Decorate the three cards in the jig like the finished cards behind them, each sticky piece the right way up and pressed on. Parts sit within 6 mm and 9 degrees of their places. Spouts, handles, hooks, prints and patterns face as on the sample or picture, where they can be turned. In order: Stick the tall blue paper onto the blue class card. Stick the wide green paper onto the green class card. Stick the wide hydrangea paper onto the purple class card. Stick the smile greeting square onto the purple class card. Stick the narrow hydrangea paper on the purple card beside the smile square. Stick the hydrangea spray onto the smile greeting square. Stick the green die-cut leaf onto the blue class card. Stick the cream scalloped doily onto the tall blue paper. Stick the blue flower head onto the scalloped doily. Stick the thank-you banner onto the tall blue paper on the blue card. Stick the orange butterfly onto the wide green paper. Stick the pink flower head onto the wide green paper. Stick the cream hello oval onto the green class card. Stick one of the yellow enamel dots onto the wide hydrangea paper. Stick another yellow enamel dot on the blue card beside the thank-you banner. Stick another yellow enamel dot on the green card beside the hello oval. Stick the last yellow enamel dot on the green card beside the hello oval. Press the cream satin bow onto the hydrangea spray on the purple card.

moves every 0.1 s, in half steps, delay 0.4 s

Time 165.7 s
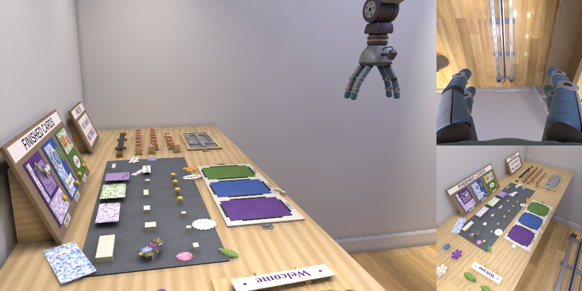C514 R621531546500600501402500479126t518426647i518574647m482574647r482426647e645406479

hold
B502500503
B508500511
B517500523
B526499535
B535499546
B543498556
B550495565
B555492572
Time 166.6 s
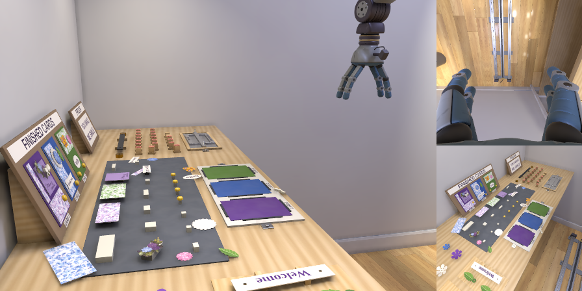C514 R613531547500600501403500475126t518426647i518574647m482574647r482426647e641406481

B560489578
B563485582
B564480584
B562477584
B560474583
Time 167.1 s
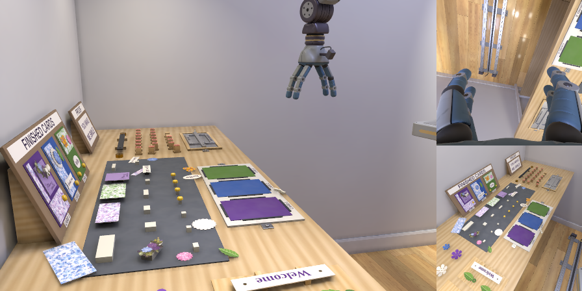C514 R569531552500600501411500455126t518426647i518574647m482574647r482426647e613406492

B556472580
B550470575
B543471568
B536473560
B530476551
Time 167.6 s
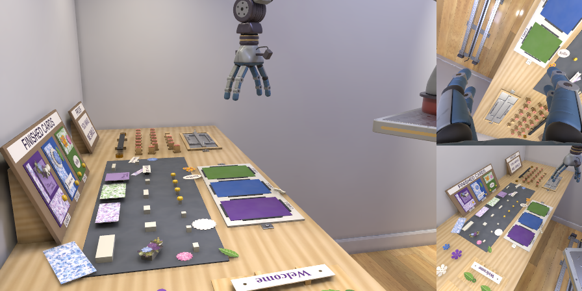C514 R519531547500600501428500430126t518426647i518574647m482574647r482426647e578406502

B523480540
B515485529
B508491517
hold
hold
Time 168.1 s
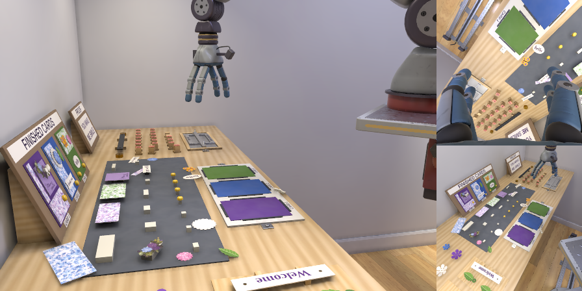C514 R490531535499600501445500417126t518426647i518574647m482574647r482426647e555406504

hold
hold
hold
R499502502
R496514502e493510505
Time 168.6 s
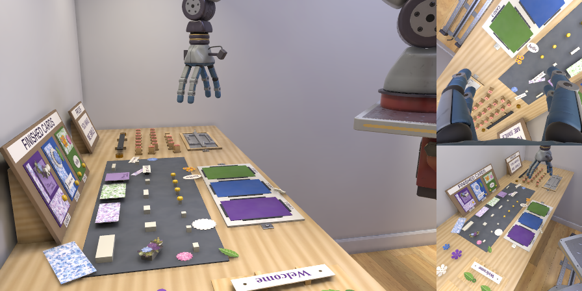C514 R486531532499600501448500414126t518426647i518574647m482574647r482426647e551406504

R494532503e486522508
R494548503e481532510
R499554502e482534511
R504550498e486532508
R505544496e492528507
R506528497e499518502
R506510497
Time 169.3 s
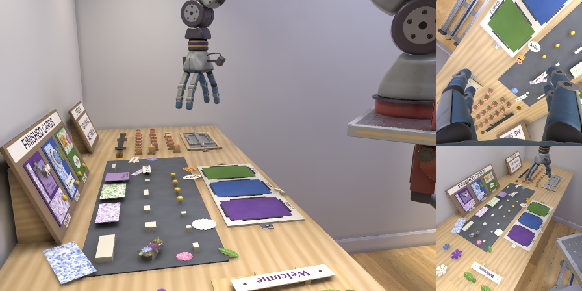C514 R485537533499600501448500414126t518426647i518574647m482574647r482426647e548410505

hold
hold
hold
hold
R498492499498494499500
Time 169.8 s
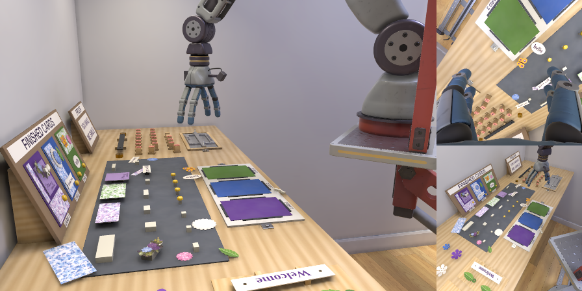C514 R486546532499600501448500414126t518426647i518574647m482574647r482426647e547416506

R499480495499488497500
R497468480499480497500
R494460462500474500500
R492460438500470500500
R490464421500468500500
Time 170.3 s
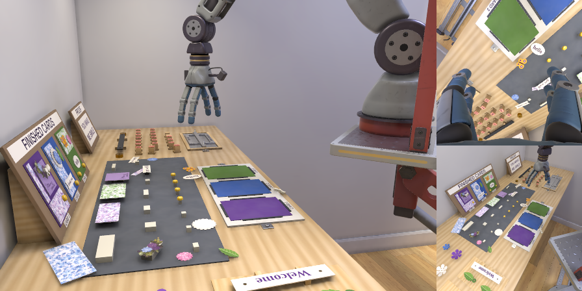C514 R486545532500600500450500414126t518426647i518574647m482574647r482426647e547415506

R489472402500466500500
R488478392499466502500
R488484383501468507500
R488490383501468514500
R492496389501468519500
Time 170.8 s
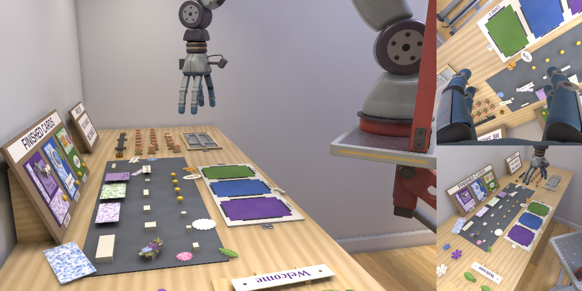C514 R485536520500600500470500405126t518426647i518574647m482574647r482426647e551410499

R491502398498468520500
R494506414497470521500
R494510430495474520500
R497512452495480520500
R498514471496486519500
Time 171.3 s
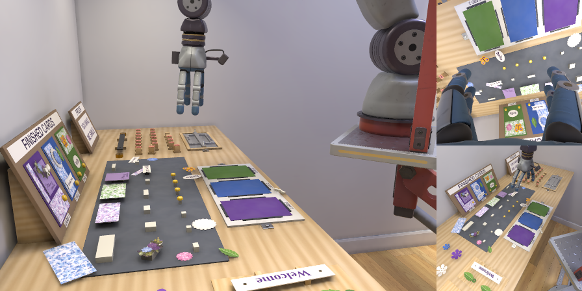C514 R482533492492600501499501400126t518426647i518574647m482574647r482426647e555406485

R500510488
hold
hold
hold
hold
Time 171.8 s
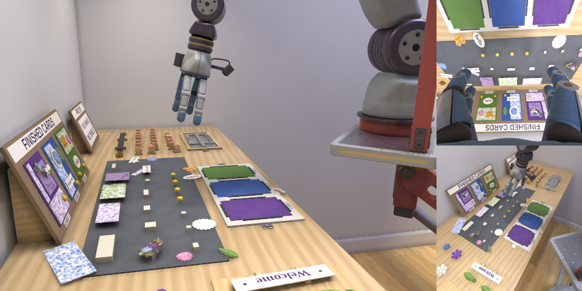C514 R480535475475597495520500402126t518426647i518574647m482574647r482426647e558404479

R499496497499504502500t500503500i500497500m500497500r500503500
R497494494499510502500t500507500i500493500m500493500r500507500
R493492484499518502500t500510500i500491500m500491500r500509500
R489494475500522500500t500510500i500490500m500490500r500510500
R482492460500526491500t500509500i500490500m500490500r500510500
R473494446502528480500t500506500i500490500m500490500r500510500
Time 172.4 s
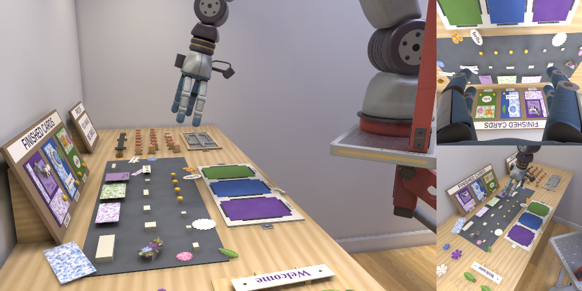C514 R480535475473596495519500402126t518428647i518572647m482572647r482428647e558404479

R462496430500528475500t500505500i500489500m500489500r500511500
R457500418499528474500t500505500i500489500m500489500r500511500
R452506403496528475500t500507500i500489500m500489500r500511500
R448510394497528477500t500508500i500489500m500489500r500511500
R447514391497528485500t500508500i500489500m500489500r500511500
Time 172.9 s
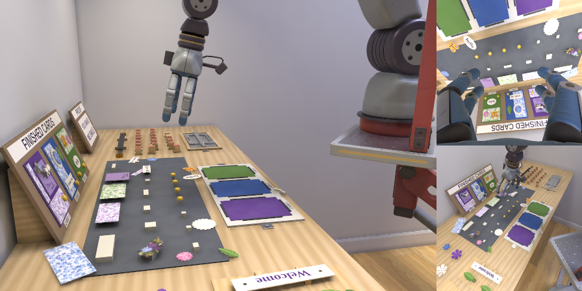C514 R475533465480598501497500400097t518443647i518556647m482556647r482444647e556405474

R447518391498528492500t500508500i500489500m500489500r500511500
R449522392498528496500t500508500i500495500m500495500r500505500
R449528392498528499500t500508500i500495500m500495500r500505500
R449534395499528502500t500509500i500496500m500496500r500504500
R451540396499528502500t500505500
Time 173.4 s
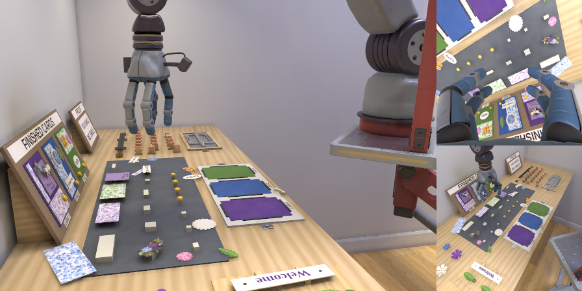C514 R463535440499600501473501404069t518454647i518539647m482539647r482461647e540418461

R452548399499528502500t500505500
R453556404499528502500t500503499i500495499m500495499r500505499
R456568411500528500500t500507499i500490498m500490498r500510498
R460578417501528498500t500502500i500501500m500501500r500499500
R468586431501528498500i500504500m500504500r500496500
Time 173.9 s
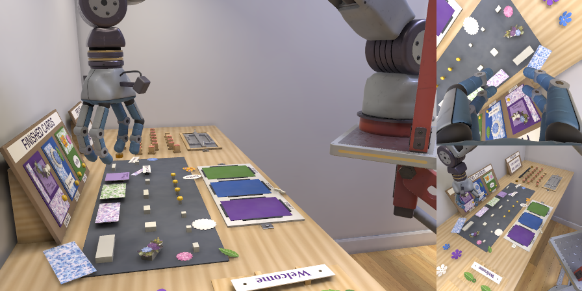C514 R450543413500600500450500414050t518465647i518532647m482532647r482468647e529436447

R475588447500526500500
R482580467500524500500i500502500m500502500r500498500
R489572480501522498500
R494552490499518497500
R498536496498512499500
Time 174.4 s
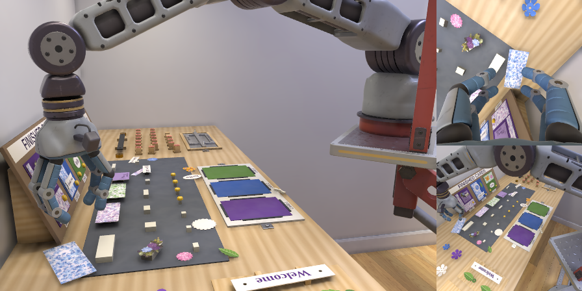C514 R441562392502600501430502429044t518470647i518530646m482530646r482470646e519466433

R499516502500506500500
R500506500500502500500
hold
hold
hold
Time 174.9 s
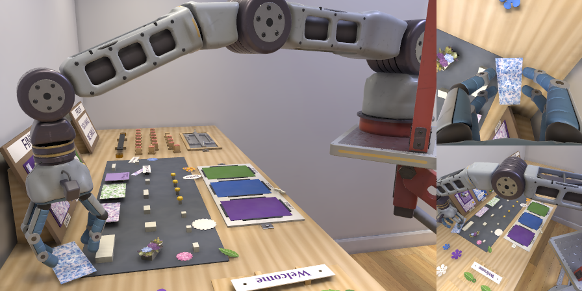C514 R439576388503600501420503441045t518470647i518531646m482531646r482469646e516487430

R501512498t500496500i500503500m500503500r500497500
R502524497500502500500i500504500m500504500r500496500
R502528497
R501522498
R500516500
R500512500
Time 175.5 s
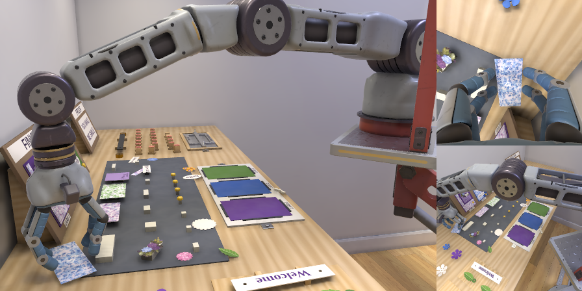C514 R439578388504600501419503441049t518467647i518532646m482532646r482468646e516488430

hold
R500502500
hold
hold
Rt500504500i500497500m500497500r500503500
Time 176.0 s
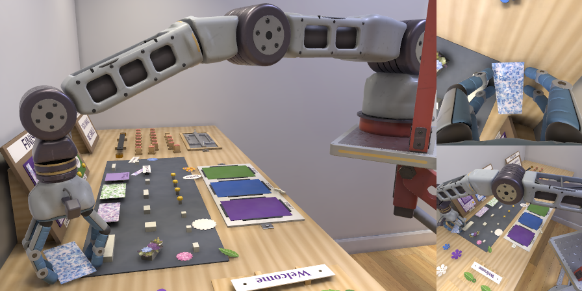C514 R439583388504600501419503442053t518466647i518535646m482534646r482465646e516492429

Rt500507500i500493500m500493500r500507500
Rt500510500i500490500m500490500r500510500
Rt500501500i500499500m500499500r500501500
Rt500506499i500493499m500493499r500506499
Rt500506498i500491498m500492498r500509498
Rt500507498i500490498m500491498
hold
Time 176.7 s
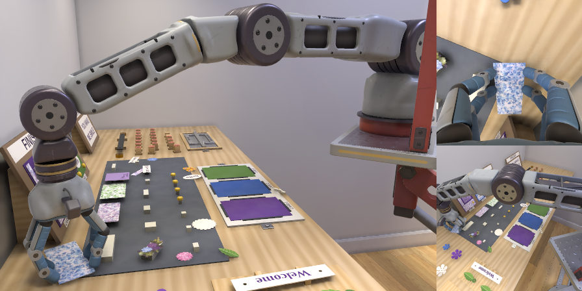C514 R439583388504600501419504442045t518470647i518531646m482531646r482468646e516492429

hold
R502500501
R502494501
R500484500
R501474503500502500500
R513472517499510502500
R528474536501522503500
R543480557501536503500
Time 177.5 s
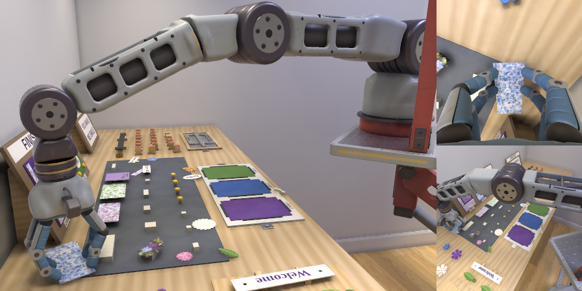C514 R439582388504600501419503442038t518474646i518529646m482528646r482471646e516491429

R555488573501548503500
R568490587500556504500
R576492594501558503500
R578494597502560501500
R575498598503560499500
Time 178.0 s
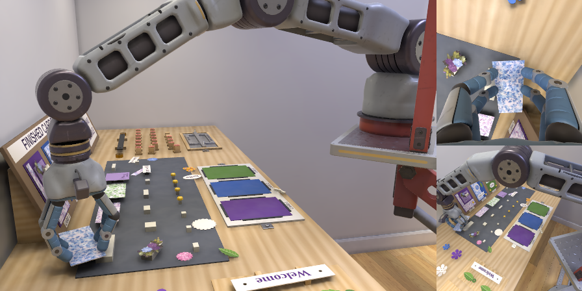C514 R444576394502600501411502454038t518474646i518528646m482528646r482471646e518472432

R576500596501558498500
R576500596501558498500
R576500596501560498500
R576500596501560498500
R575502598501558498500
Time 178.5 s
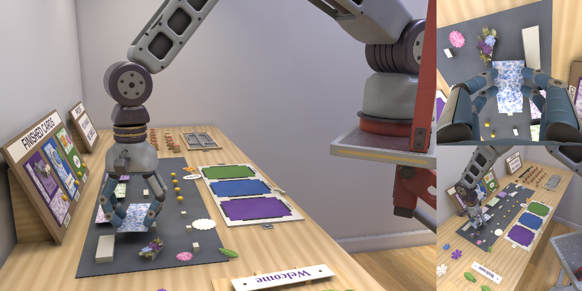C514 R462574417499600500400499503038t518474646i518528646m482528646r482471646e524446443

R576504596503558499500
R576506596503558499500
R575506595501560498500
R570508591501560498500
R565510583500558500500
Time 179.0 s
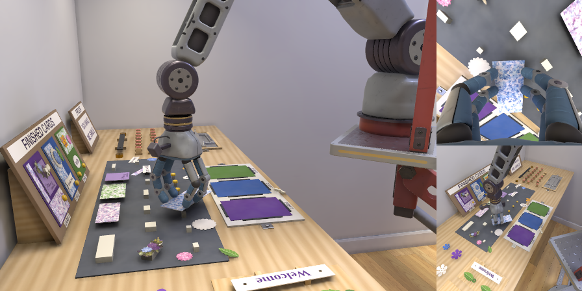C514 R481575442500600500415500553038t518474646i518528646m482528646r482471646e529432456

R554512570502552501500
R545514558501546498500
R531516538501536498500
R520514525500526500500
R507510511502514501500
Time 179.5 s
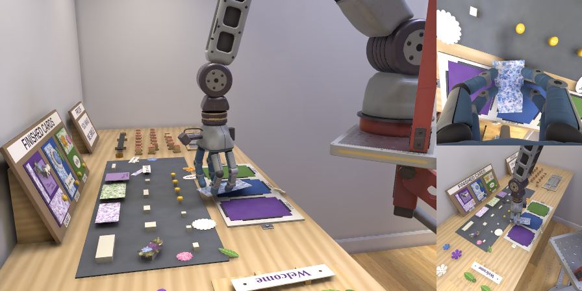C514 R499577465500600500453500588038t518474646i518528646m482528646r482471646e531426470

R502504504
hold
hold
hold
R503502502
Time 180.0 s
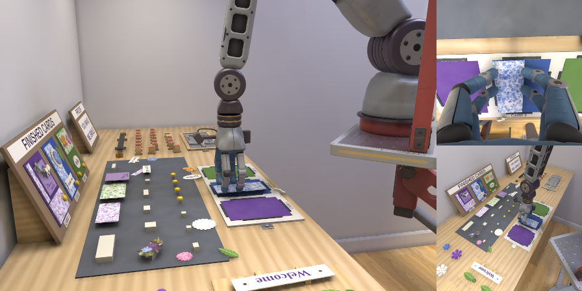C514 R507580475500600500480500598038t518474646i518528646m482528646r482471646e530426476

R508506507500502500500
R508510507
R503510502
R502506501
hold
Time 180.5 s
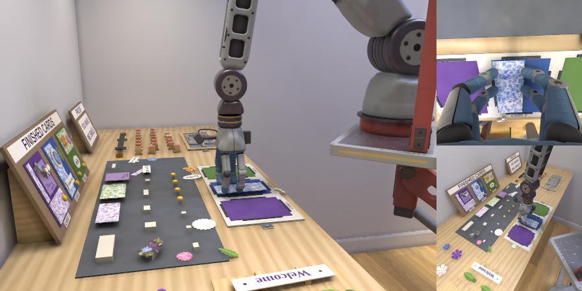C514 R507580475500600500480500598038t518474646i518528646m482528646r482471646e530426476

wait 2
R500500500t500505499i500492498m500492498r500508498
Rt500501499i500497499m500496499r500504499
Rt500496500i500501500m500501500r500499500
Rt500495500i500503500m500503500r500497500
Ri500504500
hold
R500496500i500501500
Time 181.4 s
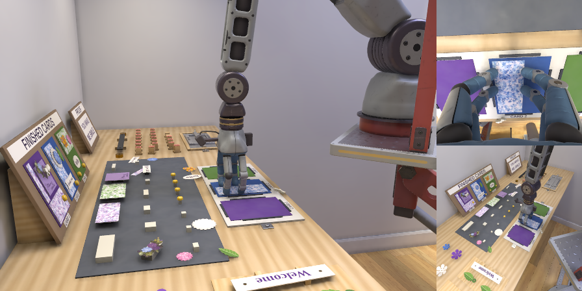C514 R508582476500600500481500598038t518474646i518528646m482528646r482471646e529427477

R501492498
R503494490
R507498483
R506502485
R505504491
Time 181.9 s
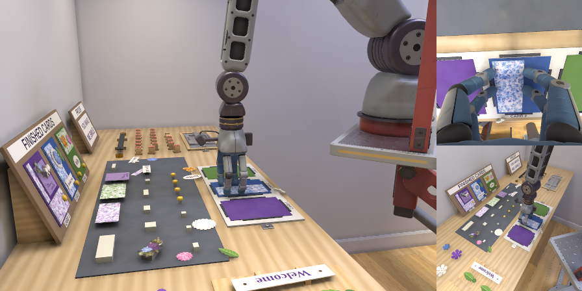C514 R508581476500600500481500598046t518469646i518531646m482531646r482469646e529427477

R502506497
R501506498
hold
hold
R500498500t500496501i500505501m500505501r500496501
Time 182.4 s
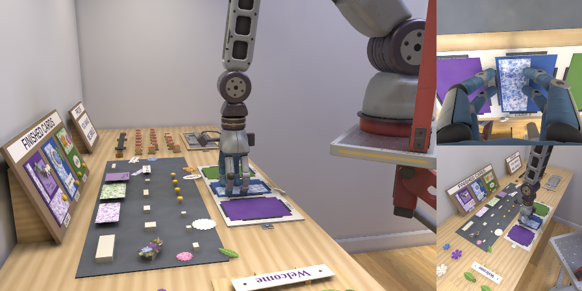C514 R509581473500600500481500598046t518469646i518531646m482531646r482469646e530427474

R500492500i500506501m500506500r500496500
R497480501t500496500m500505500
R493472501498498499500i500501500m500501500
R473470499498488499500
R451472497500474500500
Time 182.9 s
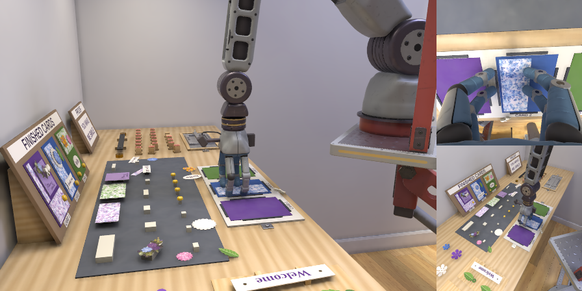C514 R509581473500600500481499598050t518467647i518533647m482533647r482467647e530427474

R426476497500458500500
R408480496500446500500
R390488495500436500500
R382490493500432500500
R377494494500432500500
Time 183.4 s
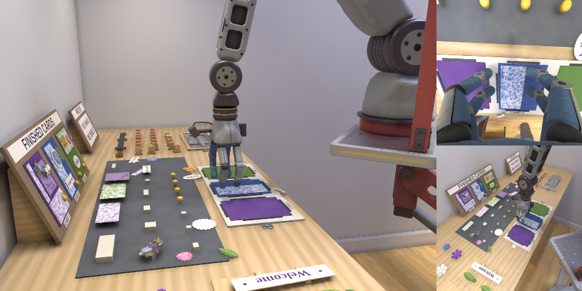C514 R502575473500600500469500595056t518464647i518536647m482536647r482465646e533423475

R375494493500432500500
R375498493499432502500
R377502494499432502500
R383504495499432502500
R390508495499432502500
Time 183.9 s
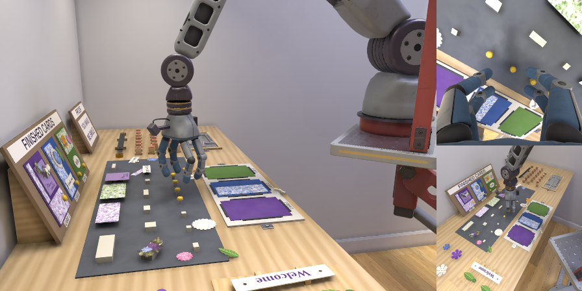C514 R474571471501600501423500564056t518464647i518536647m482536647r482465646e527430474

R406508495499438502500
R424512496499446502500
R446512497499458502500
R467514497500468500500
R485508498500482500500
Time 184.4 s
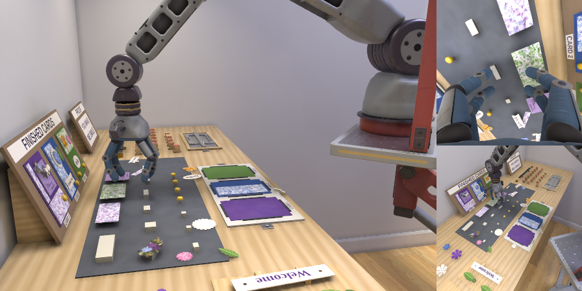C514 R444572470500600500400500509056t518464647i518536647m482536647r482465646e516446474

hold
hold
hold
hold
R499508502
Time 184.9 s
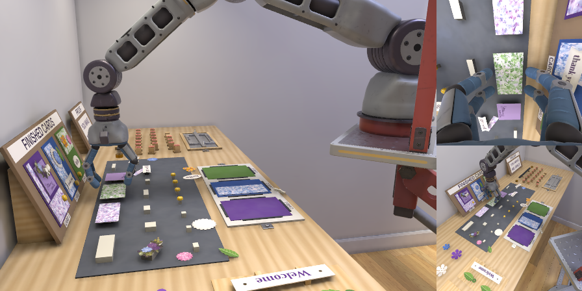C514 R434575469500600500402501480056t518464647i518536647m482536647r482465646e511458474

R500518504
R500522504
R502518501
R500514500
R500510500
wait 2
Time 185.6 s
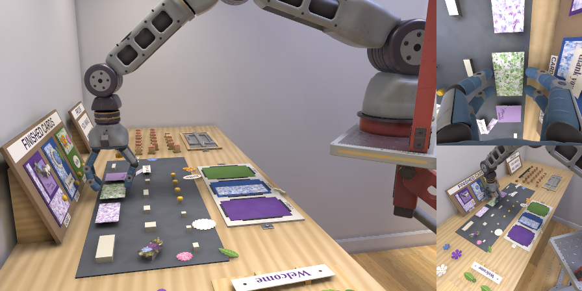C514 R434577470500600500402500481056t518464647i518536647m482536647r482465646e510460474

hold
Rt500503500i500496500m500496500r500503500
Rt500507500i500493500m500493500r500507500
Rt500510500i500490500m500490500r500510500
Rt500501500i500497500m500498500r500502500
Rt500504499i500492498m500492498r500507498
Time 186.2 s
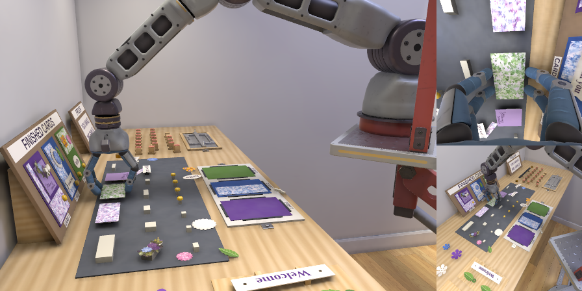C514 R434580470500600500402500481056t518464647i518536647m482536647r482465646e510461474

Rt500505499i500491498m500491498r500510498
Rm500491498
Rt500504499
hold
Ri500493498
hold
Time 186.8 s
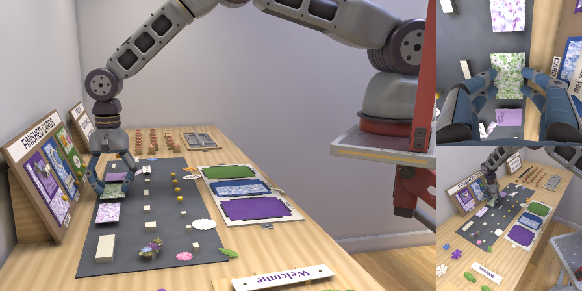C514 R434579470500600500402500481040t518473646i518528647m482529647r482470647e510461474

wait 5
Rt500498501i500495499m500494499r500509498
Rt500494501i500501500m500500499r500503499
Rt500490501i500507500m500506500r500498499
Rt500490501i500508500m500508500r500496500
Rt500492500i500508500r500495500
Rt500497500i500504500
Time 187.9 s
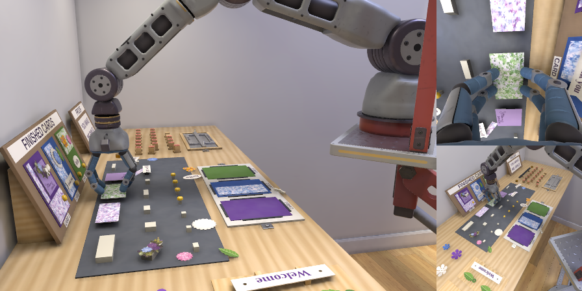C514 R434579470500600500402500481035t518476645i518527646m482527646r482469647e510461474

Rr500499500
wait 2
R500496500
R500492500499500502500
R500484500
R500478500
R500480500
